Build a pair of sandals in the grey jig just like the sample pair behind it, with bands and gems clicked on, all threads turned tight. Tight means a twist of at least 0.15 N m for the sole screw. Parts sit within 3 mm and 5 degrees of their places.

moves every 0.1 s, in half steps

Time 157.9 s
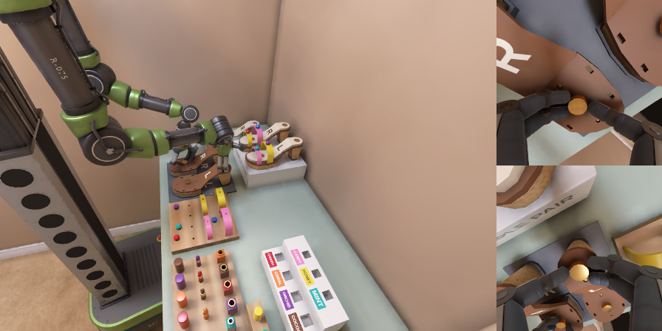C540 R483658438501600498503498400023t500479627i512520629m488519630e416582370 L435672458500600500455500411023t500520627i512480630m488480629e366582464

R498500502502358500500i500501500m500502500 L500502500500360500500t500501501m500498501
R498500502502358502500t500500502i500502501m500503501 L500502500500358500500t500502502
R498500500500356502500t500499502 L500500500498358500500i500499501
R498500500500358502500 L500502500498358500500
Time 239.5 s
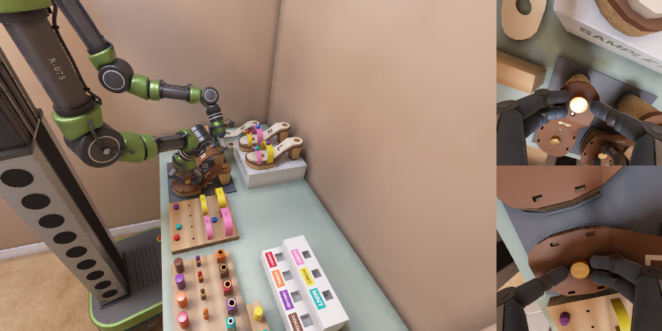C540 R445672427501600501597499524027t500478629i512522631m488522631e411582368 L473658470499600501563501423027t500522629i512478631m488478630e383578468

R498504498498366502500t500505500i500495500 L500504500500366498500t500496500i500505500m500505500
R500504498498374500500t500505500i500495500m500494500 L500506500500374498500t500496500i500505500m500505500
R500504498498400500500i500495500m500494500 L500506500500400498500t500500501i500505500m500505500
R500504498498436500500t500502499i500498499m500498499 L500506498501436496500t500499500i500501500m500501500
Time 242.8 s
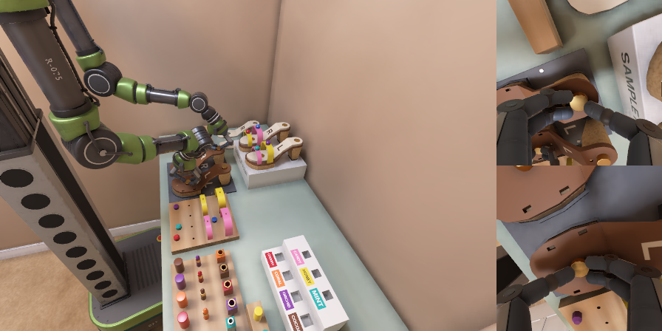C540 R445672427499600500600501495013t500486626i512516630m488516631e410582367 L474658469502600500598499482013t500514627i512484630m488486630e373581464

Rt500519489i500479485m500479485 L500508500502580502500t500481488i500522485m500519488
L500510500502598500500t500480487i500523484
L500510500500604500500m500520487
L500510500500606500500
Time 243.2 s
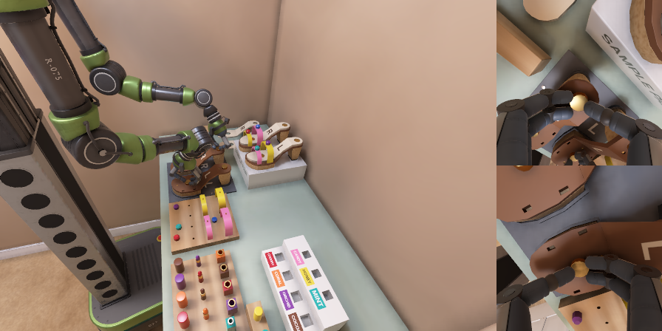C540 R445672427499600500600501495013t500486626i512516630m488516631e410582367 L473658469501600501577500437013t500514627i512484630m488486629e376580466

L500510498500608502500
L500510498500608502500
L500510498500594502500
R500502500500500500500 L500502500500480500500
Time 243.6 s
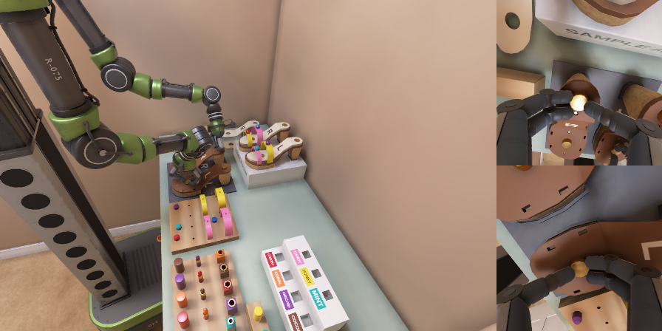C540 R445672427499600500600501495013t500486626i512516630m488516631e410582367 L473658469501600500534500406012t500514627i512483630m488486629e385577469

hold
L500504500
hold
hold
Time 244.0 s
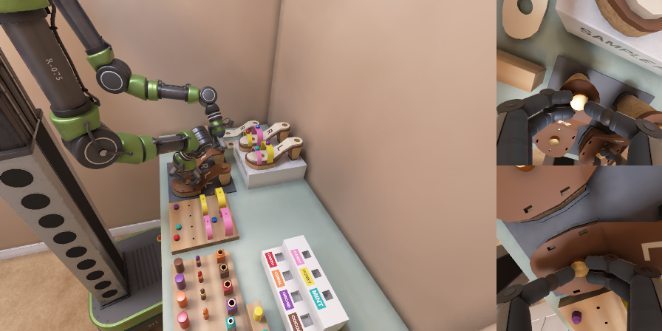C540 R445672427499600500600501496012t500486627i512516630m488516631e411582367 L473658469501600501557500418012t500514627i512484630m488487630e381579467

L502506500500532500500
L500508500500560500500
Rt500518490i500479484m500479484 L500508500500562500500
Lt500480488i500524483
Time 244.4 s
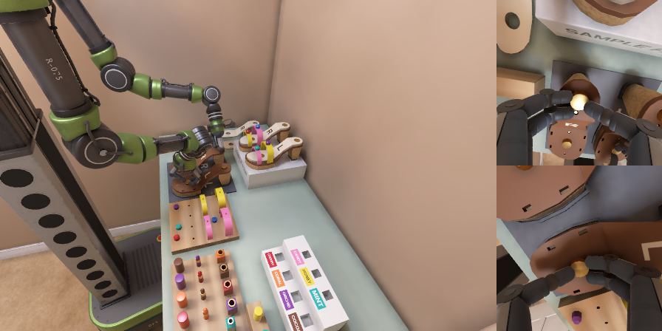C540 R445672427499600500600501496012t500486627i512516630m488515631e411582367 L473658469502600500535500406012t500514627i512483630m488487630e385577469

hold
L502508500
hold
hold
L500502500500500500500
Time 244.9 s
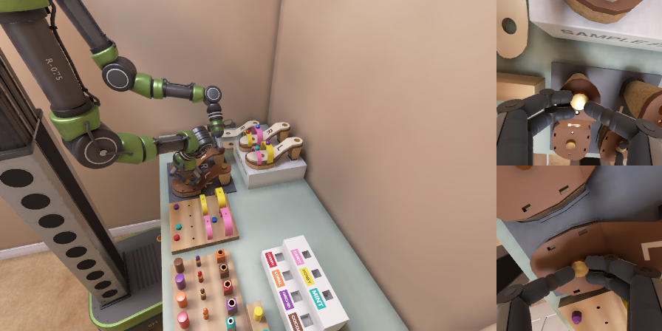C540 R445672427499600500600501496012t500486627i512516630m488515631e411582367 L473658469502600500532499405012t500514627i512483630m488488630e386577469

hold
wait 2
L500502500500500500500
hold
Lt500480488i500524482m500517488
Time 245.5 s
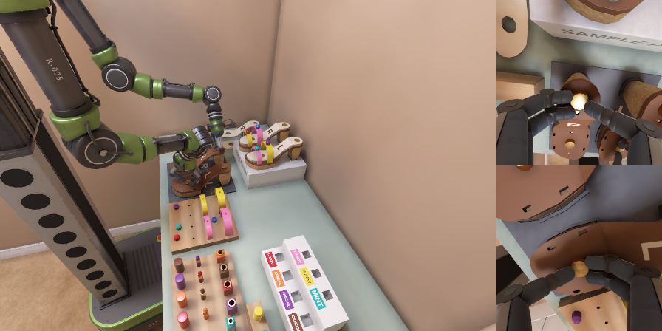C540 R445672427499600500600501496012t500486627i512516630m488515631e411582367 L473658469502600499533499406012t500515628i512484630m488488630e386577469

L500502500
L500502500500500500500
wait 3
Rt500514493i500482487m500482487 Lt500484490i500520486m500513490
Rt500506498i500492496m500493496 Lt500493497i500508496m500505497
Rt500499500i500501500m500501500 Lt500501500i500499500m500499500
Rt500498500i500502500m500502500 Lt500502500i500498500m500498500
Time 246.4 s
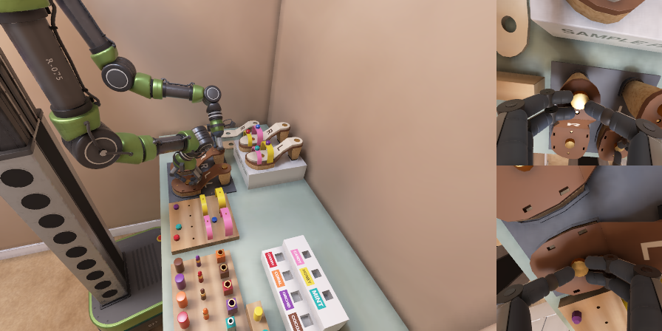C540 R445672427499600500600501496013t500486627i512516630m488516631e411582367 L473658469502600499533498406012t500515627i512484631m488488630e385577469

Rt500496500i500504500m500504500 Lt500504500i500496500m500496500
Rt500495500i500505500m500505500 Lt500505500i500495500m500495500
Rt500492502i500505500m500506500 Lt500506501i500495500m500490500
Ri500504500 Lt500505501m500490500
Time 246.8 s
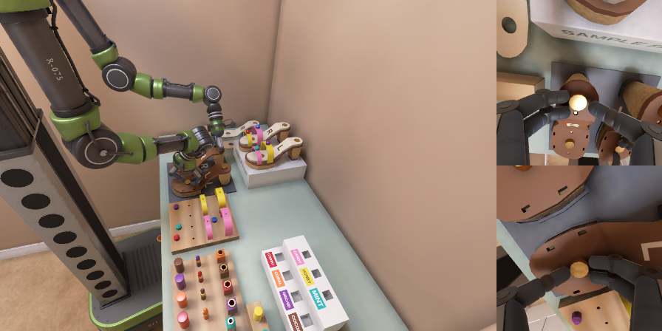C540 R445672427499600500600501495025t500479628i512521630m488521631e410582367 L473658469502600499533499406025t500521628i512478631m488480630e386577469

Rt500496502 Lm500494501
Lt500502501m500499501
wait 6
R500500500 L498500500
R500488500 L498492500502504500500
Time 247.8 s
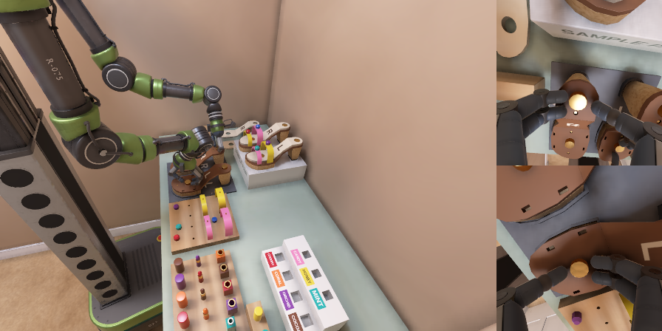C540 R445672427499600500600501495029t500476629i512523630m488523631e410582367 L473658469502600499533499406029t500524629i512477631m488477631e386577469

R500472500 L500480502504506501500
R503460494500498498500 L501458504
R510456488503494496500 L502440509t500504500i500497500m500497500
R525458474503488494500 L505416517t500512503i500488503m500488503
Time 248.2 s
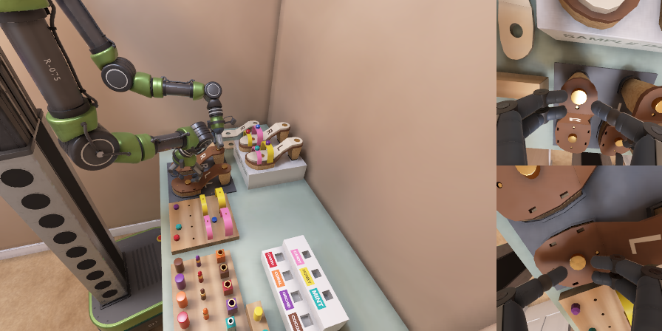C540 R446666427500600501600500496029t500476629i512523630m488523631e409582365 L473652470502600501531500405031t500524629i512477631m488477631e385577469

R539462465506482491500 L507400528500500502500t500515508i500485508m500485508
R555470466509480483500i500499500m500499500 L510386534
R566476472512480478500 L509382538
R568480474513480476500 L507390536500500502500
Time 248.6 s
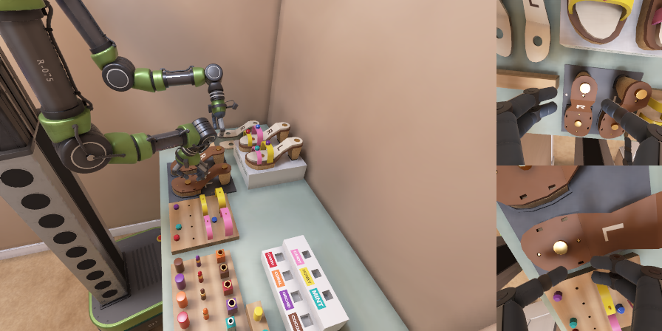C540 R454661422507600506600493506029t500476629i512522630m488522631e406582363 L475635475501600500531500405060t500539637i512462638m488462638e385577470

R565480469511478476500 L506406532t500500501
R566474451506470477500 L503430525
R570468432502460476500 L503452517
R577460415497450475500 L500474508
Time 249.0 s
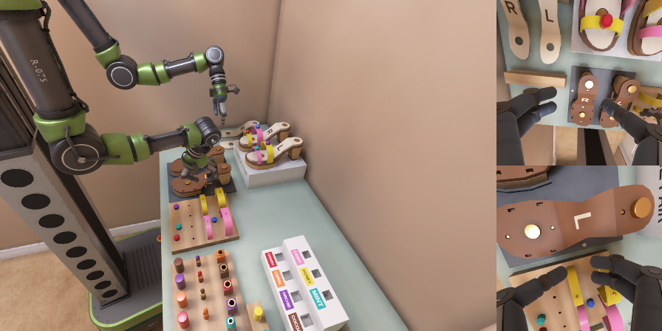C540 R465657415518597513596479521029t500476629i512522630m488522631e404582362 L476622479501600500531500405061t500539638i512462639m488462639e388576472

R581456403493444472500
R580454397487440473500
R578452390482438476500
R567452384477438481500
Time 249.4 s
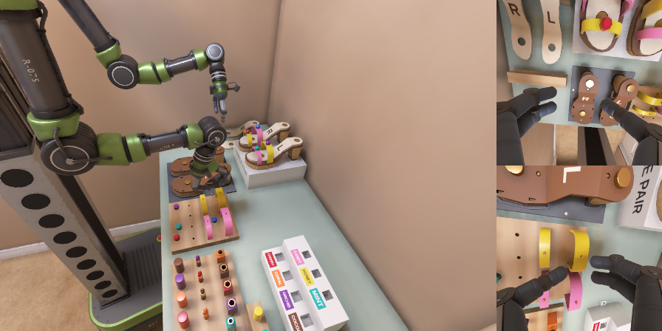C540 R479649400527595517580468550028t500476629i512522630m488522631e401582361 L476620480500600500531500405061t500539638i512462639m488462639e389576472

R556450378474438487500
R540448373471440494500
R530446371469444502500
R522446370468448508500
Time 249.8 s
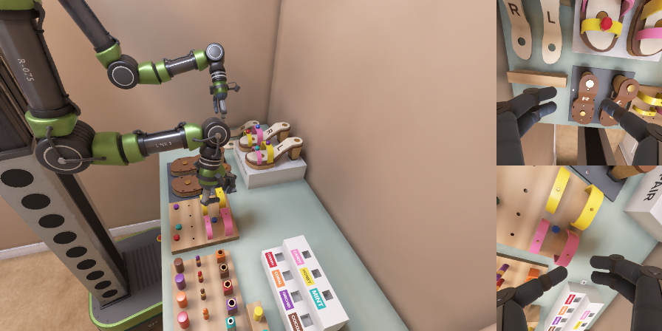C540 R487641380526596513557474578028t500476629i512522630m488522631e399582362 L476620480500600500531500405061t500539638i512462639m488462639e389576472

R519444369470452511500
R516444373473454513500
R513446378477458514500
R505452395481466515500
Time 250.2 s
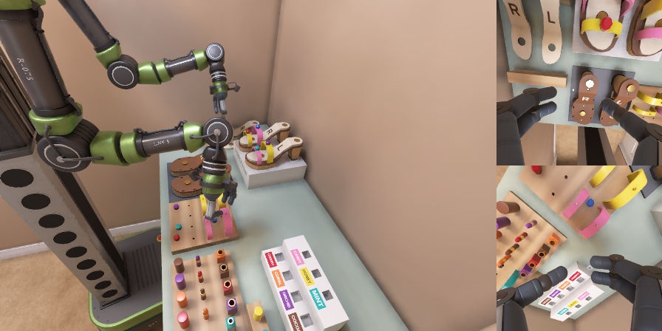C540 R490632360517598505536489593028t500476629i512522630m488522631e401582364 L476620480500600500531500405061t500539638i512462639m488462639e389576472

R496460412485474515500
R487466430491482517500
R479470439494486519500
R483470440497486518500
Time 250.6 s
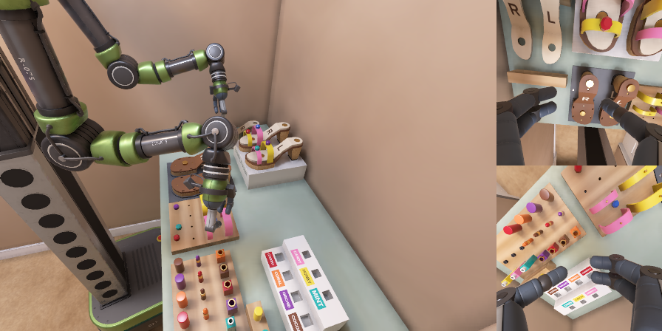C540 R488626347508600500524498597028t500476629i512522630m488522631e403582365 L476620480500600500531500405061t500539638i512462639m488462639e389576472

R491470437497482516500
R499474443498482512500
R503478454500484508500
R501486472
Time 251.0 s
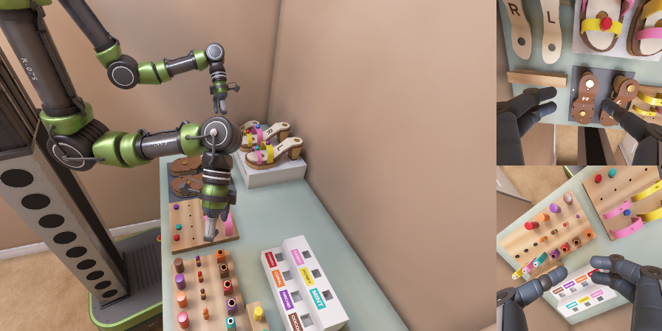C540 R487621338500600500515500599028t500476629i512522630m488522631e406582366 L476620480500600500531500405061t500539638i512462639m488462639e389576472

R501494486
hold
hold
hold
B498500496
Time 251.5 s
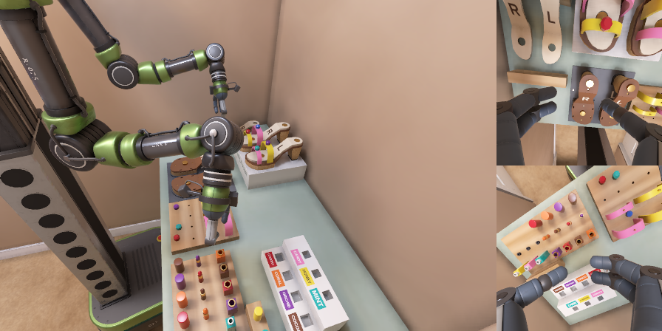C540 R488620336499600500513500599028t500476629i512522630m488522631e407582365 L476620480500600500531500405061t500539638i512462639m488462639e389576472

B492501482
L498500500 B483503464
B475504449
B472505445
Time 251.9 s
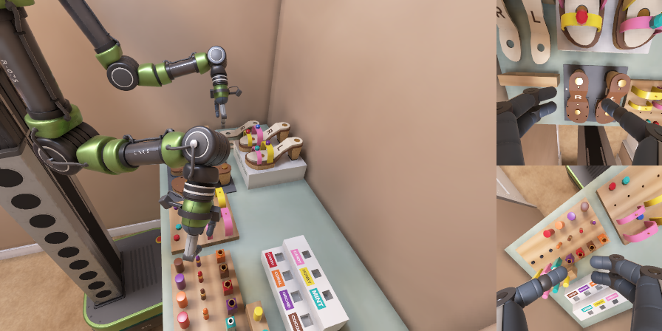C540 R476620324499600500522500598028t500476629i512522630m488522631e397582360 L477621468500600500522500402061t500539638i512462639m488462639e389576468

B475504450
B483503465
hold
hold
